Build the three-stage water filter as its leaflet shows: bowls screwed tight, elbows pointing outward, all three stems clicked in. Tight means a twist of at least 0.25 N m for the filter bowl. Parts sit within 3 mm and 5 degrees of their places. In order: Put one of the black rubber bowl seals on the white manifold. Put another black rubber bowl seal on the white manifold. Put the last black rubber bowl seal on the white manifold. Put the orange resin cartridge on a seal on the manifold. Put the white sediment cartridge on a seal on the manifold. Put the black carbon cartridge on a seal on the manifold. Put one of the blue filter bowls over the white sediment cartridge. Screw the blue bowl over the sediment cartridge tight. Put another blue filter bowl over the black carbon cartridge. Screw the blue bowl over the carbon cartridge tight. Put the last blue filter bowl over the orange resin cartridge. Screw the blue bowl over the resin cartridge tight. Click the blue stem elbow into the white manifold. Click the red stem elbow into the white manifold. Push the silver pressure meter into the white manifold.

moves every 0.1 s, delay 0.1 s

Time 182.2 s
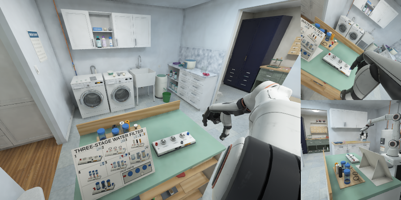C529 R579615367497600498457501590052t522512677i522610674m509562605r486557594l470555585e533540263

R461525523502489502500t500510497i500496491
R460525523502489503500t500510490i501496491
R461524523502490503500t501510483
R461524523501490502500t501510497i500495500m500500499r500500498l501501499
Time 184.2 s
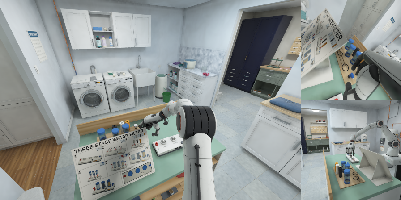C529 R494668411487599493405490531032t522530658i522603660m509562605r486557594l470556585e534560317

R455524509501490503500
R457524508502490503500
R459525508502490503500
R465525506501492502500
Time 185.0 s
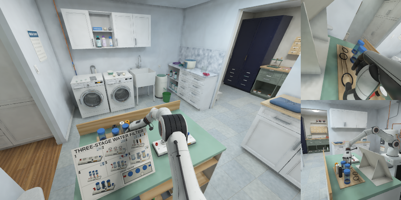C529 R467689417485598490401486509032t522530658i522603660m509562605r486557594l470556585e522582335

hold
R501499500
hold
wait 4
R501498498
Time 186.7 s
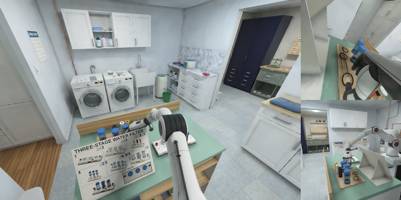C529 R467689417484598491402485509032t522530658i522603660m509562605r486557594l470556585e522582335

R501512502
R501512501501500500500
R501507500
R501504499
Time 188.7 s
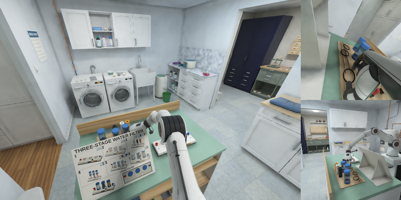C529 R467695418485599492401485509027t523533656i524601657m509561595r486557585l470558576e522585337

R512465498500503499500
R522463497500506498500
R535473495501510497500m500501499r500502498
R545487494501512496500
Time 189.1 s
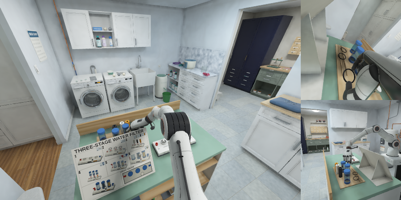C529 R472682417486599494402487514028t523532656i523600656m509562592r486559583l469559575e524576331

R550495494500513496500
R549498494500513496500
R549500493500513495500
R550499493501514495500
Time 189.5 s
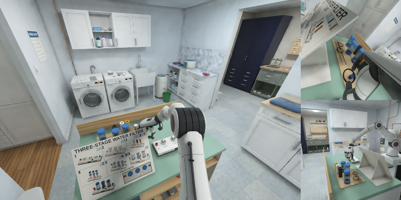C529 R494679415490600498407492535029t523532656i523600656m509563591r486560581l469559574e533563321

R550499493501514495500
R549500494501514495500
R547501494500513495500
R542503495500511495500
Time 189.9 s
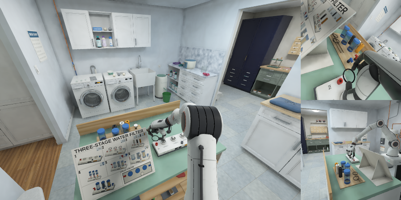C529 R513679413495600500415496552029t523532656i523600656m509563591r486560581l469559574e538559315

R528510496501507496500
R514517498500504498500
R504513499
hold
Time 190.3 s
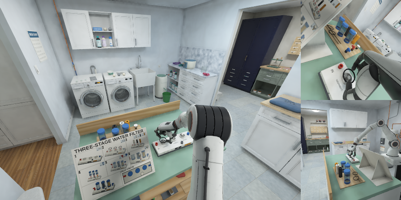C529 R527685411499600500422499562029t523532656i523600656m509563591r486560581l469559574e541558314

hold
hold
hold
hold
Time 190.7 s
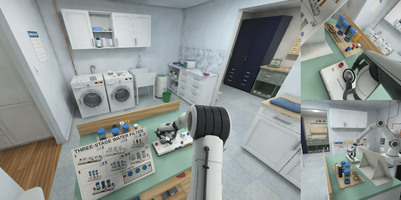C529 R527685411500600501422500562029t523532656i523600656m509563591r486560581l469559574e541558314

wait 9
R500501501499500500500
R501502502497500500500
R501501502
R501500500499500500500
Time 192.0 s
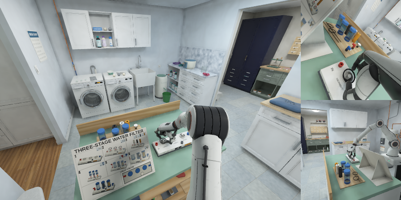C529 R527686412500600498422501562029t523532656i523600656m509563591r486560581l469559574e541559315

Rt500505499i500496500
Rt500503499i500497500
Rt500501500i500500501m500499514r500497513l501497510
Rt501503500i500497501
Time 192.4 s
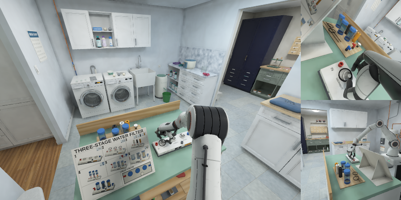C529 R527686412500600497422502562020t523537654i524595655m509563591r486560582l469558575e542560316

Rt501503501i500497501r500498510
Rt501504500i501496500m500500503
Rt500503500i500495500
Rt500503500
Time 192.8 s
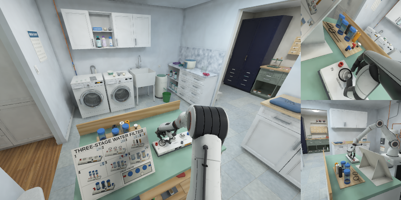C529 R527686412500600497422502562015t524541655i525592656m509562605r486557594l470555584e542560316

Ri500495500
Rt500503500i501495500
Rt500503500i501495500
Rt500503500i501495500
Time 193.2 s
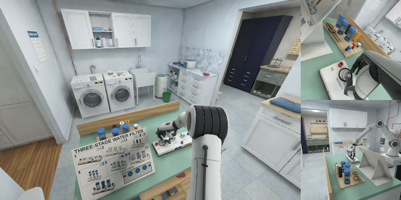C529 R527686412500600497422502562009t524544655i525586657m509562605r486557594l470555584e542560316

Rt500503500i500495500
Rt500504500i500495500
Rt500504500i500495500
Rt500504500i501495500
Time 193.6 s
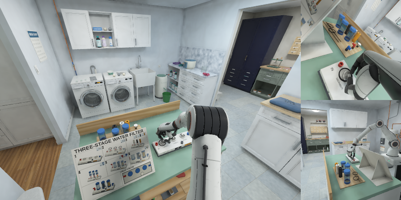C529 R527686412500600497422502562002t524548655i526581657m509562605r486557594l470555584e542560316

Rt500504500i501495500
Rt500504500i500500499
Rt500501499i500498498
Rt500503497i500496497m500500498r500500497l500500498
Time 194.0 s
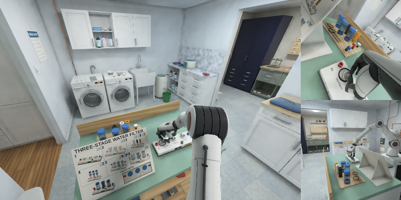C529 R527686412500600497422502562000t524551656i526579657m509562605r486557594l470555584e542560315

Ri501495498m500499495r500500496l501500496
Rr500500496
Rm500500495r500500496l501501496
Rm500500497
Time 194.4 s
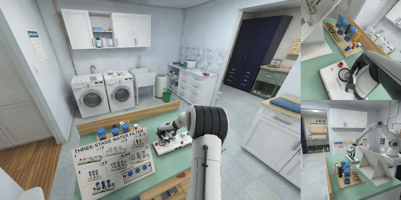C529 R527686412500600498422501562000t524550654i526579657m509561600r486557589l470556580e542560315

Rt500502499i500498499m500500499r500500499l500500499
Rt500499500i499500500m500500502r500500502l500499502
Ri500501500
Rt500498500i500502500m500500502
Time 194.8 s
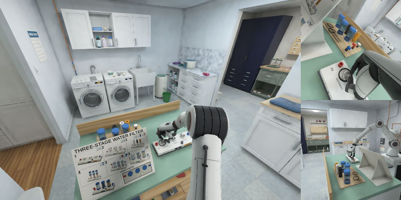C529 R527686412500600497422502562000t524550654i526579657m509561600r486557589l470555580e542560315

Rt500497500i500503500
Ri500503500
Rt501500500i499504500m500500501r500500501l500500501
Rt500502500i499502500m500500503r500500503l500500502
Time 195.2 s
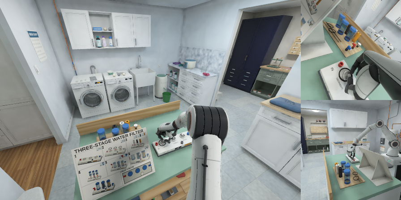C529 R527686412500600497422502562003t524547654i526582657m509561601r486557590l470555581e542560316

R500495499t500497500i499506500l500500503
R500489499t500490501i499510500m500501503r500500502
R501485497500499499500t499484503i498515500r500500501
R501486494501497498500t495483508i497516508l500500501
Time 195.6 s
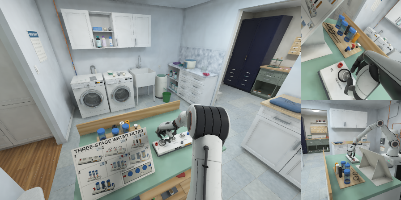C529 R527682412501600498421502562018t524539656i524594657m509562604r486557593l470555584e541558314

R502489490502494497500t495486514i497517517
R504491485502492495500t498488517i498514519
R505492480502490493500t502491513m499500501
R506491476503487492500t502495507
